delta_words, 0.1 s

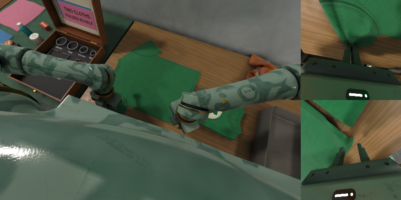R 114 507 101, 0 100 0, 42 0 -91, 40. L -182 531 158, -11 96 -24, 92 0 -39, 5. Base. Head 20 69. Camera 554, 0 93 36, 100 0 0

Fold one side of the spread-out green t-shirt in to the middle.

R right 1 up 1 near 1 cw 9 close 3 L right 0 open 2 B500500500
